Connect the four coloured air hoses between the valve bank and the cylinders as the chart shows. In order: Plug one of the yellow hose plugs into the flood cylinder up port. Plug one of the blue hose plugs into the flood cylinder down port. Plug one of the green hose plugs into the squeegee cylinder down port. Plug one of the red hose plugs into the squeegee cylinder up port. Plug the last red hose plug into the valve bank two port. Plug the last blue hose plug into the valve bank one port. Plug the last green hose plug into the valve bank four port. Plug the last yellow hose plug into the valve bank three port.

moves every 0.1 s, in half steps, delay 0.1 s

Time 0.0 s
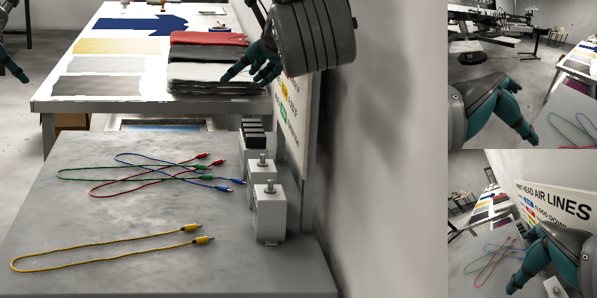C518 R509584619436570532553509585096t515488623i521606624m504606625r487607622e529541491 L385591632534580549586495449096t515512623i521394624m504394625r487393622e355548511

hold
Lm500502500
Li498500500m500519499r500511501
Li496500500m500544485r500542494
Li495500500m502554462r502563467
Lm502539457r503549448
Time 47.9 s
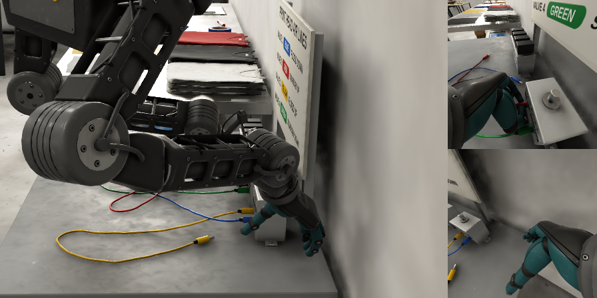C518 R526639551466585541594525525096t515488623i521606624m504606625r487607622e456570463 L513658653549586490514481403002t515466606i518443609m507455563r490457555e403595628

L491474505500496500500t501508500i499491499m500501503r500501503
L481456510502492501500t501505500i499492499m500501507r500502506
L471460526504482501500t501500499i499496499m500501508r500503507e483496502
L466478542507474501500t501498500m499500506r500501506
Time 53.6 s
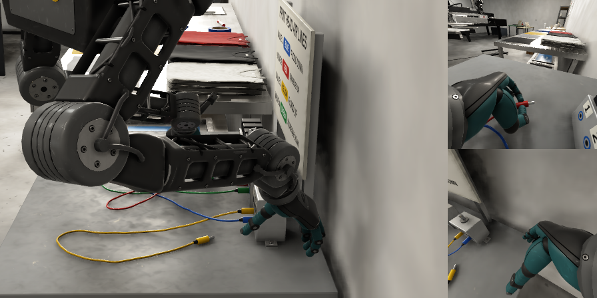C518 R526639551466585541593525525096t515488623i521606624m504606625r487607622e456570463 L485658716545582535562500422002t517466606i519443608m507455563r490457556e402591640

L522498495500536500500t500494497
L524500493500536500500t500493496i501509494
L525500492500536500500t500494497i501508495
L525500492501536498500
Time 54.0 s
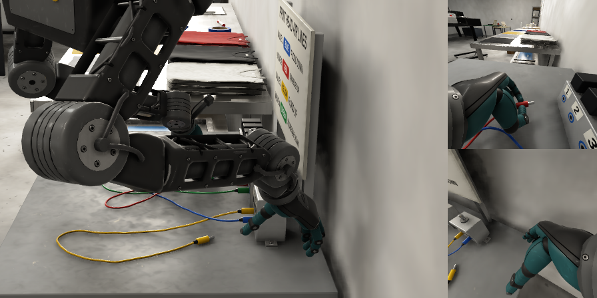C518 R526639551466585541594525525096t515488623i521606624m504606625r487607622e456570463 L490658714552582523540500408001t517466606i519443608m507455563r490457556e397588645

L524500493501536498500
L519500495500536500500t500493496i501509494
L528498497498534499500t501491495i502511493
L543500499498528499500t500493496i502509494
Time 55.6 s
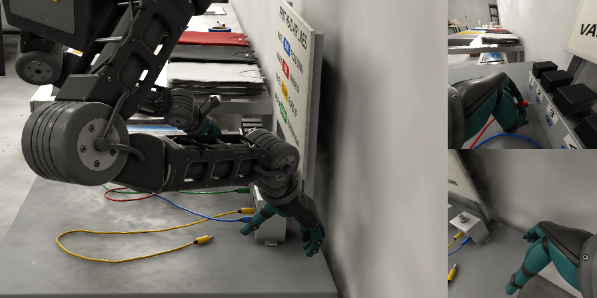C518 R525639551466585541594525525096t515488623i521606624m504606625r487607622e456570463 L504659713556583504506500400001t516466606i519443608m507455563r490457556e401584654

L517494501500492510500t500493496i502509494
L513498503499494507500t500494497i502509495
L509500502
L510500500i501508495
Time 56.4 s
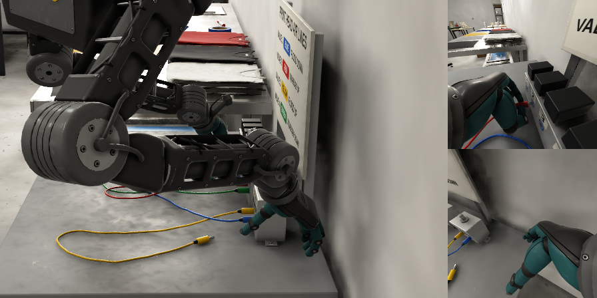C518 R526639551466585541594525525096t515488623i521606624m504606625r487607622e456570463 L507658713551586505511500401001t516465606i520443608m507455563r490457556e406585654

Lt501488494i501514491
L504500498500500500500t502486492i500514490
Lt503484491i501516489
Li502516488
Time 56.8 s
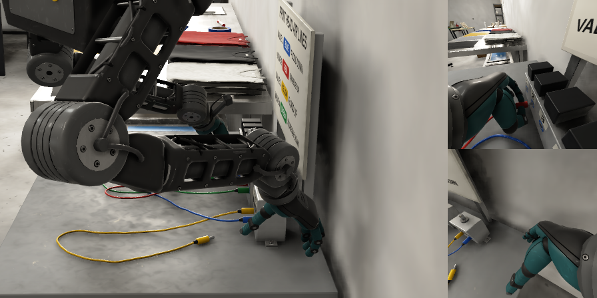C518 R526639551466585541594525525096t515488623i521606624m504606625r487607622e456570463 L507658713551586506511500401001t515465606i519443608m507455563r490457556e406585654

Li503517488
L503500500t504483491i504518487
L506498499502498501500t504481489i505520485
L511498499i504520485
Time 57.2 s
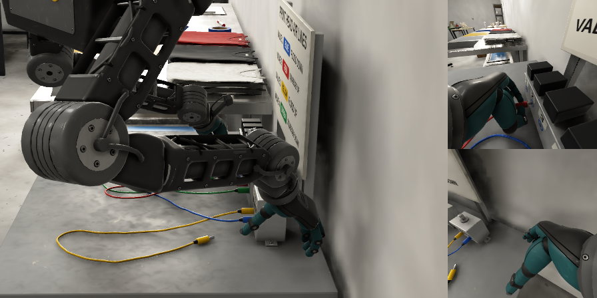C518 R525639551466585541594525525096t515488623i521606624m504606625r487607622e456570463 L507658713551586506511500401001t515465606i519443608m507455563r490457556e406585654

L514498499499496502500
L517496498
L520494498500498500500
L521496499500498500500
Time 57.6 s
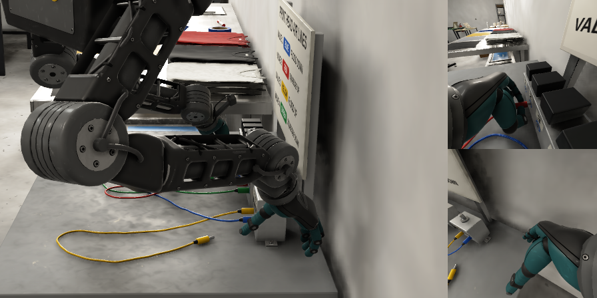C518 R525639551466585541593525525096t515488623i521606624m504606625r487607622e456570463 L508658713549587507514500401001t514465606i519443608m507455563r490457556e409586654

L525494498
L533492498
L540492499
L541490497t507481489i504519486
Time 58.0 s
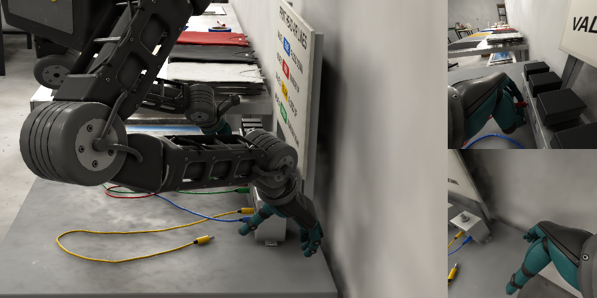C518 R525640551466584541593525525096t515488623i521606624m504606625r487607622e456570463 L510658713548587507515500401000t511464605i519443608m507455563r490457556e411586653

L538490498
L535488498
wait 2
L517494498500500497500t506489495i503512493
L501498498500500500500t501498499i500503499
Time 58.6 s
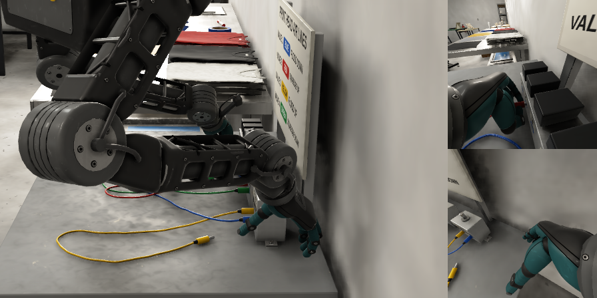C518 R524640551466584541593526525096t515488623i521606624m504606625r487607622e456570463 L510658713548587507515500401000t511464604i518443608m507455563r490457556e412587653

L497500500t500502500i500499500
Lt500504500i500497500
L500502500t500504501i500497500
L498502499t500503500
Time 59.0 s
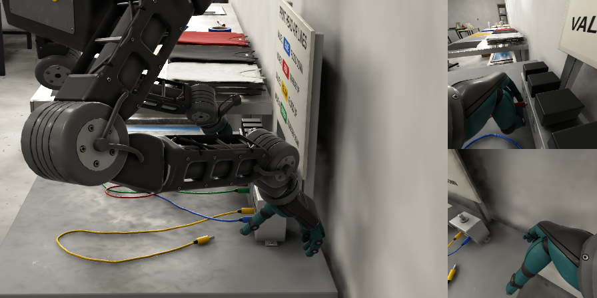C518 R526639551466585541594525525096t515488623i521606624m504606625r487607622e456570463 L510658713548587507515500401004t511467605i518441608m507455563r490457556e411586653

L494502501500506497500
L492500501499512494500t503499500i500498499m500501505r500502504
L490498502501514493500t505499501m500501506r500501505e474488515
L490498502501512493500t505500501m500500506r500501505
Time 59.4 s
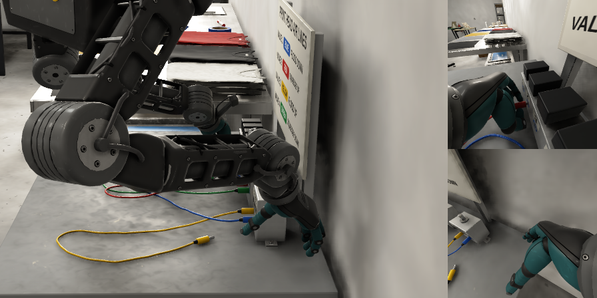C518 R526639551466585541594525525096t515488623i521606624m504606625r487607622e456570463 L509658713550586505510500400006t512468605i518438607m507456565r490458558e407585654

L496498502501508496500m500500505r500501505
Lm500501504
hold
hold
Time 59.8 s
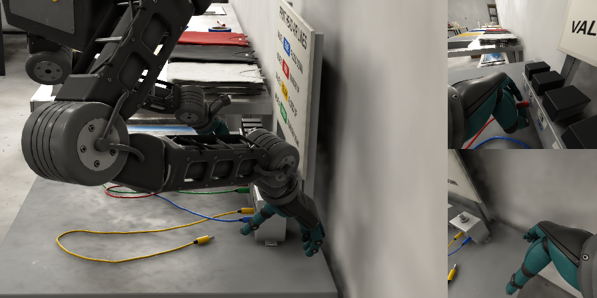C518 R526639551466585541594525525096t515488623i521606624m504606625r487607622e456570463 L508658713553585503505500400007t516469606i518437607m507456572r490459564e405584655

Lt501496501i500504501m500500502r500501502
hold
Lt501500500i500505500
Lt501502500i501505500
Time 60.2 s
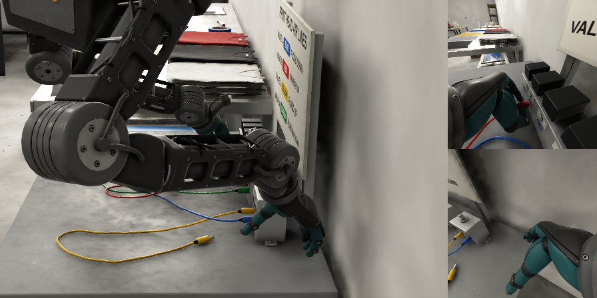C518 R526639551466585541594525525096t515488623i521606624m504606625r487607622e456570463 L508658713553585503505500400003t517466607i518441608m507457574r490460566e405584655

Li501505500
L500500500t501496498i501503498
Lt501487494i501508494m500500497r500499498
Lt502481490i503514490r500500497
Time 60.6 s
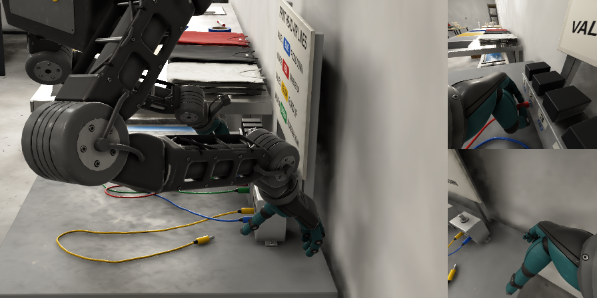C518 R526639551466585541594525525096t515488623i521606624m504606625r487607622e456570463 L508658713553585503505500400002t518467606i519444608m507457574r490460566e405584655

Lt502482490i503515489m500500497r500500497
Li503516489m500500497r500500497
Lt502487494i503512493m500500497r500500497
Lt501490495i501510494m500500497r500500497
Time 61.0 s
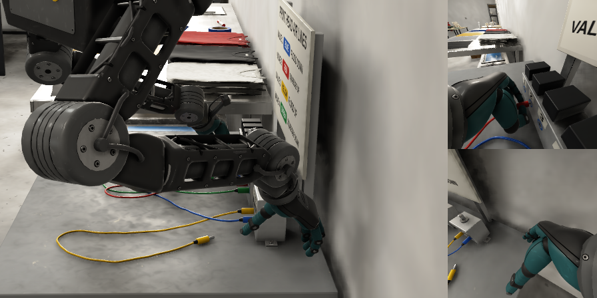C518 R526639551466585541594525525096t515488623i521606624m504606625r487607622e456570463 L508658713553585503505500400001t518466606i519443608m507457570r490460562e405584655

Lm500500497r500499497
Lm500500497r500499497
hold
Lm500500497r500499498
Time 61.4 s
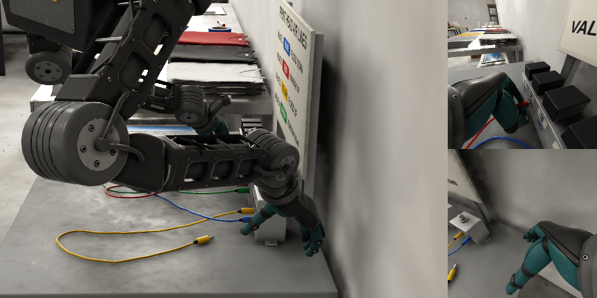C518 R526639551466585541594525525096t515488623i521606624m504606625r487607622e456570463 L508658713553585503505500400001t517466606i518444608m507457565r490459557e405584655

hold
hold
L506498499500496503500m500498499r500499499
L513496497499492507500
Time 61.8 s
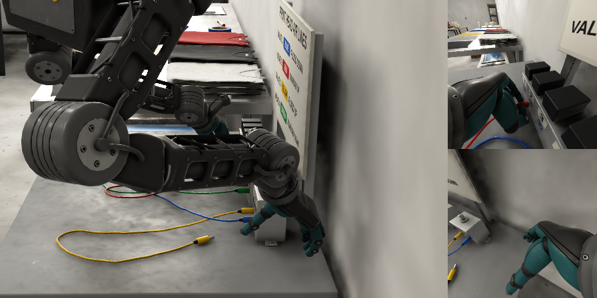C518 R526639551466585541594525525096t515488623i521606624m504606625r487607622e456570463 L508658713552585503506500400001t517466606i518444608m507456563r490457556e406585655

L518494497499492504500t501489495i502511494
L523494498t502487494i503513492
L527492499t503485492i503515490
L533492498t504483491i504517488
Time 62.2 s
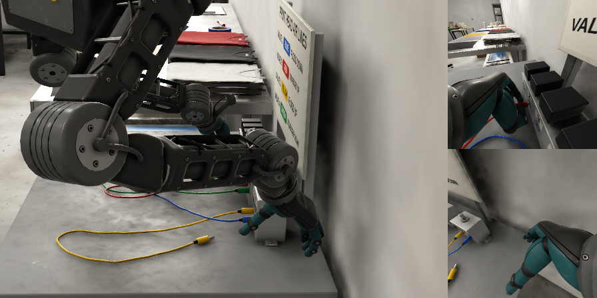C518 R525639551466585541593525525096t515488623i521606624m504606625r487607622e456570463 L509658713549587505510500401001t515465606i518443608m507455562r490457555e408585655

L538492498501502498500t505482490i504518487
L539490496t506480489i504520485
L535488498t507480488
hold
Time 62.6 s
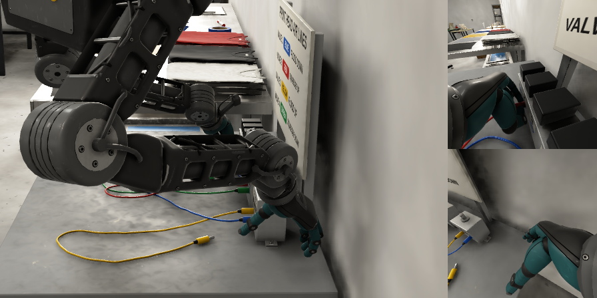C518 R525640551466584541593525525096t515488623i521606624m504606625r487607622e456570463 L511658713549587505510501401001t513465605i519443608m507455562r490457555e411586654

hold
L528490497
L525490498
L511494499
L498498499
L492502501
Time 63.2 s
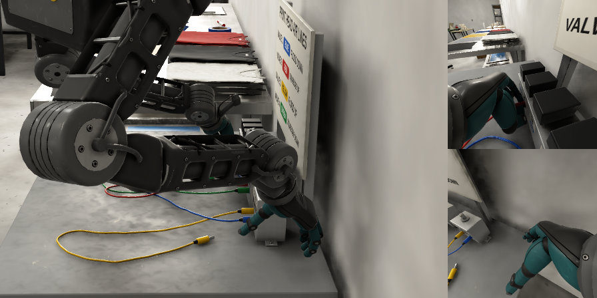C518 R525639551466585541594525525096t515488623i521606624m504606625r487607622e456570463 L511658713549587505510501400001t514464605i519443609m507455562r490457555e410586654

L487502500
Lt505482489i504519486
Lt504481488
Lt503480487i504520485
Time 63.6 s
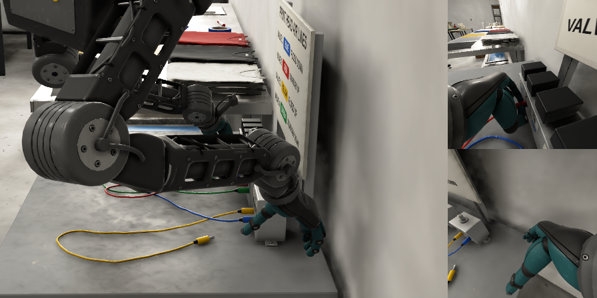C518 R526639551466585541594525525096t515488623i521606624m504606625r487607622e456570463 L510658713550586505509500400001t516465606i519443609m507455562r490457555e409586654

hold
Lt503484491i504516489
L497500500t501495497i501506497
L500500500t500501500i500499500
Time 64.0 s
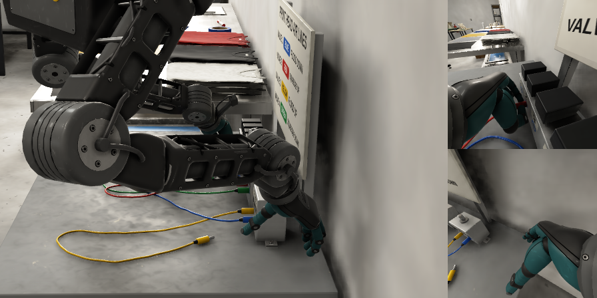C518 R526639551466585541594525525096t515488623i521606624m504606625r487607622e456570463 L510658713550586505509500400001t516465606i518443609m507455562r490457555e409586654

L500498500t500504501i500497500
L498494499t500505501i499495499
L491476495t501511501i499488499m500501505r500502504
L484460484500502500500t501507501i499491499m500502507r500501505e461486512
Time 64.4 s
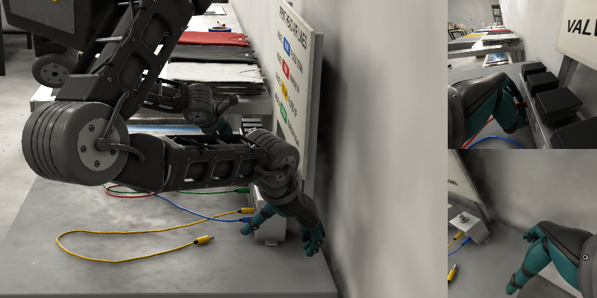C518 R526639551466585541594525525096t515488623i521606624m504606625r487607622e456570463 L510657713550587505509500400008t516470607i518439608m507455563r490457555e407585654

L477466455500510500500t501503499m500502507r500501505
L474484424499518502500t501499499m499500506r500501506
L478504404497522500500i500501500m499500504r500501505
L485518402498520499500m500500503r500501504
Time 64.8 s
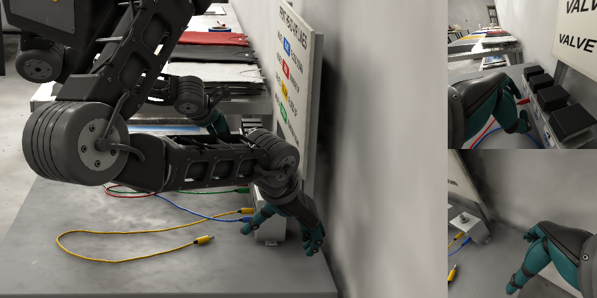C518 R526639551466585541593525525096t515488623i521606624m504606625r487607622e456570463 L505651701550587500501500400016t517475606i517431608m506457572r490459563e396583654

L491530407500514500500e476510470
L496538417500508500500e490516465
L501532439e499514470
L501524462500502500500
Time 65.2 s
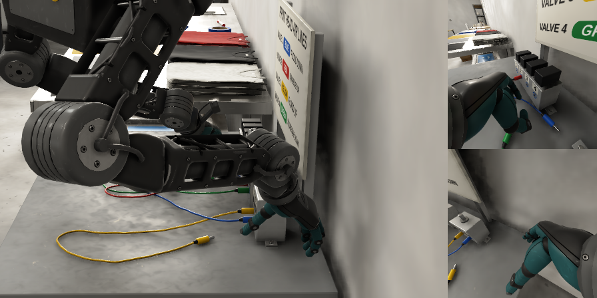C518 R526639551466585541594525525096t515488623i521606624m504606625r487607622e456570463 L504658683550587496492500400015t517474606i517432608m506457574r490460566e393586647

L501512483
L499506494
hold
hold
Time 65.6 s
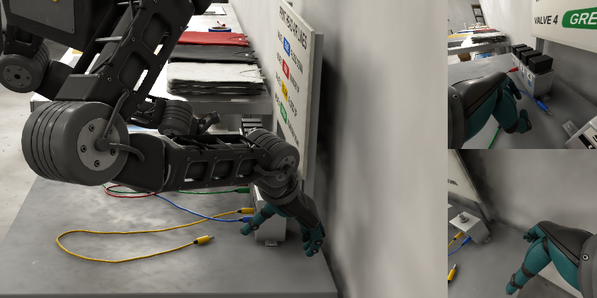C518 R526639551466585541594525525096t515488623i521606624m504606625r487607622e456570463 L504660679549587496491500400015t517474606i517432608m506457574r490460566e393587646

hold
L509502520499498502500
L517504542500496503500
L526504560501494506500
L527508561501494506500
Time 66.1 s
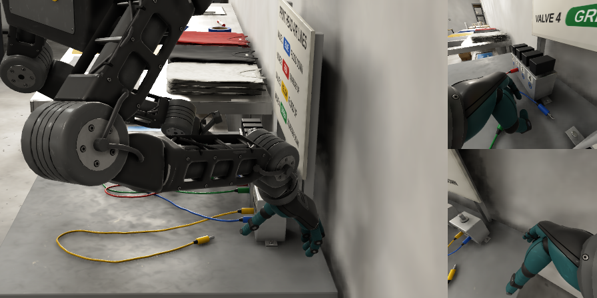C518 R526639551466585541594525525096t515488623i521606624m504606625r487607622e456570463 L506661685548587496493500400015t517474606i517432608m506457574r490460566e398587648

L523516548501496506500
L516524528
L507526511
L502520504
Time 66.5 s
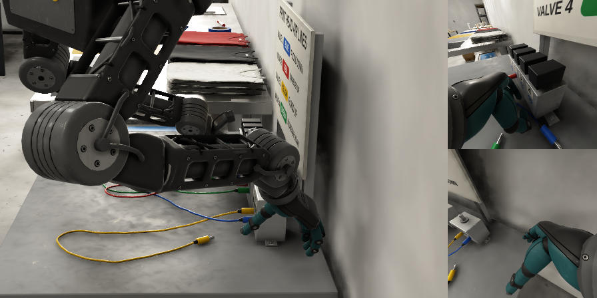C518 R526639551466585541594525525096t515488623i521606624m504606625r487607622e456570463 L510665694546589498495500400015t517474606i517432608m506457574r490460566e405588649

L500510500500498500500
hold
hold
L500502500
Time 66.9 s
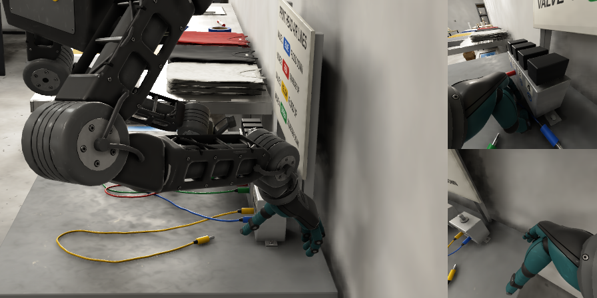C518 R526639551466585541594525525096t515488623i521606624m504606625r487607622e456570463 L510667694546589498496500400015t517474606i517432608m506457574r490460566e406588648

L500504500
L500504500
L500500500
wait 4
Li500499500
Lt500496500i500505500
hold
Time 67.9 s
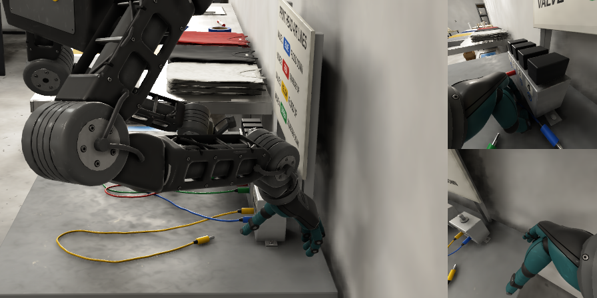C518 R526639551466585541594525525096t515488623i521606624m504606625r487607622e456570463 L510667694546589498496500400015t517474606i517432608m506457574r490460566e406589648

Lt500496500
Li501505500
Lt500498500i501505500
Lt500498500i501505500
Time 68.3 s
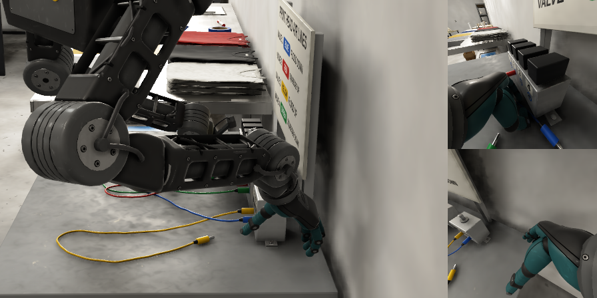C518 R526639551466585541594525525096t515488623i521606624m504606625r487607622e456570463 L510667694546589498496500400007t517469606i518439608m507457574r490460566e406589648

Lt500497500i500505500
Lt500496500i500505500
Lt500496500i500505500
Lt500496500i501505500
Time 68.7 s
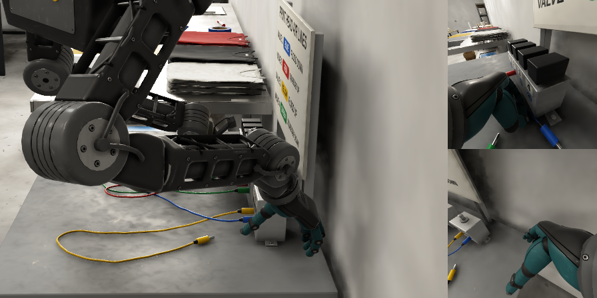C518 R526639551466585541594525525096t515488623i521606624m504606625r487607622e456570463 L510667694546589498496500400000t518466606i519445608m507457574r490460566e406589648

Li501505499
L497502500t500496500i501505499
Lt500496499i501505498
Lt500499499i500502499
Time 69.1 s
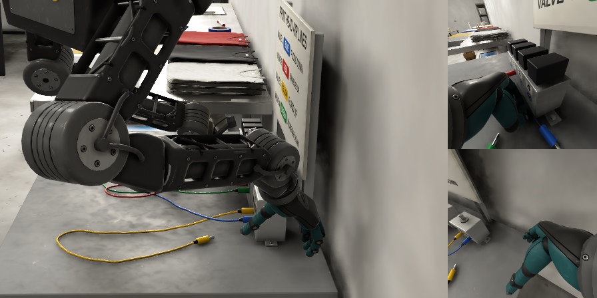C518 R526639551466585541594525525096t515488623i521606624m504606625r487607622e456570463 L510667694546589498496500400000t518464607i520449608m507457574r490460566e406588648

Lt500495497i501504497m500500499r500500499
L500502500t500490495i501508494m500500497r500500497
Lt501487493i502511492
Lt501489494i501509494m500500497r500500497
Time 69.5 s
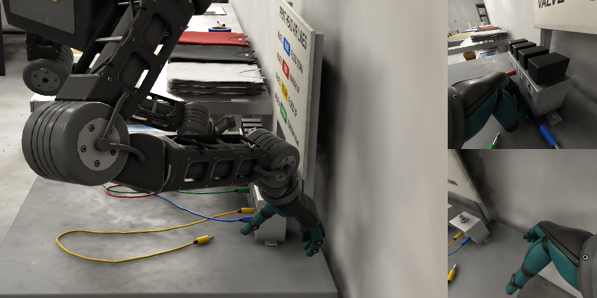C518 R526639551466585541594525525096t515488623i521606624m504606625r487607622e456570463 L510667694545589498496500400000t518463607i521451607m507457572r490460564e406588648

Lt501488494i501509494m500500497r500500497
Lt501488493i502510493m500500497r500500497
L497502500m500500497r500500497
Lm500500497r500499497
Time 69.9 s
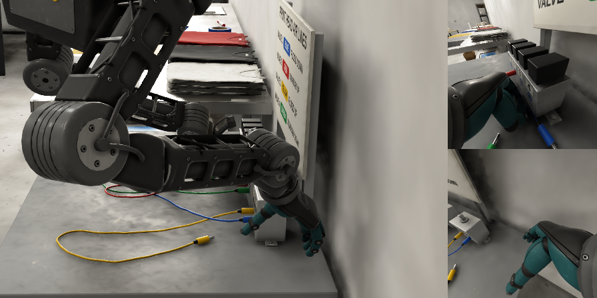C518 R526639551466585541594525525096t515488623i521606624m504606625r487607622e456570463 L510667694546589498496500400000t518463607i520451607m507457568r490460560e406588648

L497502500m500500497r500499497
L497502500m500500497
L496502499m500499498r500499499
L494502501m500499498r500499499
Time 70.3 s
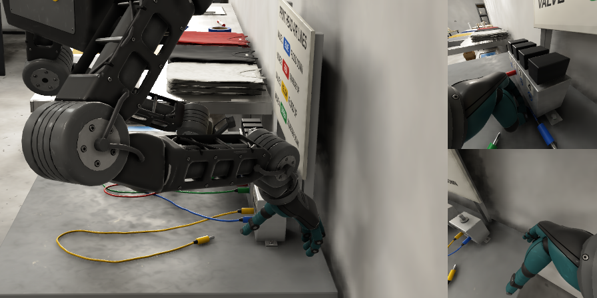C518 R526639551466585541594525525096t515488623i521606624m504606625r487607622e456570463 L510667694546589498496500400000t518463607i520451607m507456564r490459557e406588648

Lm500499499r500499499
Lr500499499
hold
hold
L498502499
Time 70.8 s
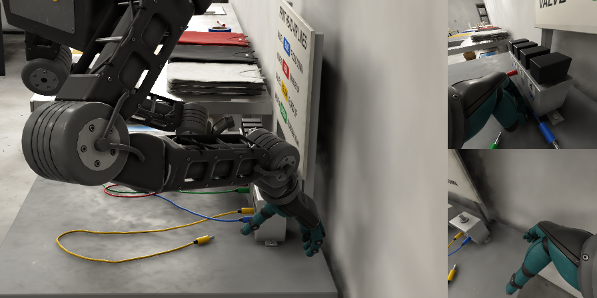C518 R526639551466585541594525525096t515488623i521606624m504606625r487607622e456570463 L509667694546589498496500400000t518463607i520451607m507455563r490457556e405588648

L497502500
L489504504500496500500
L481504510500490500500
L474502512500488500500
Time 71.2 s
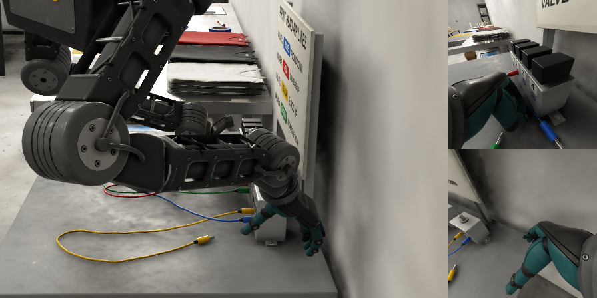C518 R526639551466585541594525525096t515488623i521606624m504606625r487607622e456570463 L508667695546589500499500400000t518463607i520451607m507455563r490457556e405589647

L473502514500488500500
L471504513500486500500
L473504511500482500500
L470504509499480502500
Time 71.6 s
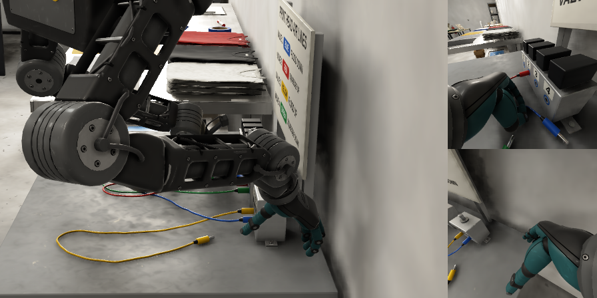C518 R526639551466585541594525525096t515488623i521606624m504606625r487607622e456570463 L502667698546589504509500400000t518463607i520451607m507455563r490457556e402589645

L466504506499478502500
L465504502500478500500
L466504500500482500500e488502490
L468504497500486500500
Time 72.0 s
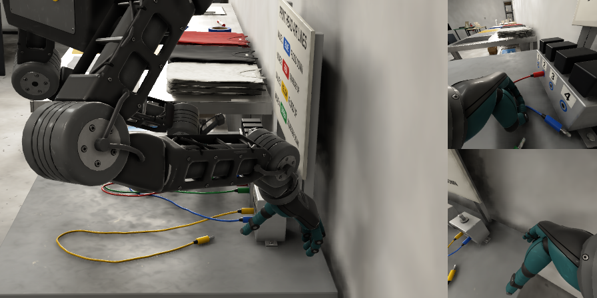C518 R526639551466585541594525525096t515488623i521606624m504606625r487607622e456570463 L496667699545589510524499403000t518463607i520451607m507455563r490457556e400590643

L473502498502490501500
L484504497500494500500
L491504498
L496504499500498500500
